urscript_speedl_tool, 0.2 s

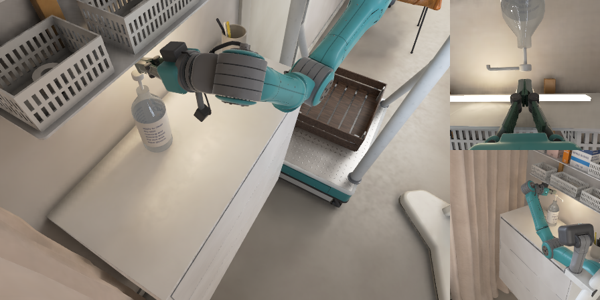R -159 386 466, -78 33 53, -56 0 -83, 0. Camera 1668, 0 82 57, 100 0 0

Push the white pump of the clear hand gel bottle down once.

speedl(in_tool([0.014, 0.005, 0.066, 0.04, -0.11, 0.02]), a=5)
rq_move(253)
